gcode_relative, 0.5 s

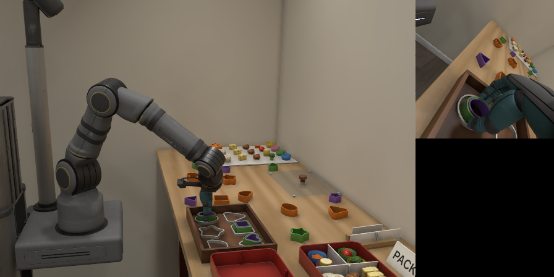R 419 -75 34, 0 0 -100, 23 97 0, 35, tips 13 15 105, 18 61 105, 4 62 105. Base. Camera 198 -1232 547, 18 95 -24, 98 -19 1

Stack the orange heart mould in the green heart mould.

G91 G1 X0.7 Y-0.1 Z2.6 A0.0 B0.0 C0.0 S41.9
M100 (thumb) -0.1 -4.7 0.1
M100 (index) 0.1 6.7 0.2
M100 (middle) 0.0 4.4 0.2
